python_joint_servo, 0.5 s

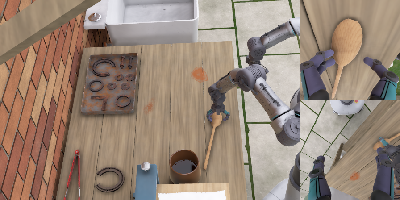R joints 137 -3 46 87 -31 -62 -36, 325 8 192, 0 0 -100, 0 100 0, 83, tips 0 -50 96, 8 49 97, -8 49 97. L joints 114 -13 -7 81 11 -40 41, 374 166 17, -9 10 -99, -74 -67 0, 46, tips 0 28 89, 8 -31 92, -8 -28 89. Torso joints 322. Camera -475 1110 1680, 53 -38 -76, -67 -73 -10
right.servo_j([2.398, -0.057, 0.804, 1.524, -0.545, -1.086, -0.620])
right.gripper.move(0.083)
right.move_thumb(0.000, -0.050, 0.096)
right.move_index(0.008, 0.049, 0.097)
right.move_middle(-0.008, 0.049, 0.097)
left.servo_j([1.986, -0.224, -0.131, 1.410, 0.190, -0.692, 0.724])
left.gripper.move(0.046)
left.move_thumb(0.000, 0.028, 0.089)
left.move_index(0.008, -0.031, 0.092)
left.move_middle(-0.008, -0.028, 0.089)
torso.move(0.322)

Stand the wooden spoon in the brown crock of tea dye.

left.servo_j([2.144, -0.026, -0.189, 1.829, 0.115, -0.414, 0.513])
left.gripper.move(0.039)
left.move_thumb(0.000, 0.025, 0.084)
left.move_index(0.008, -0.024, 0.085)
left.move_middle(-0.008, -0.023, 0.084)
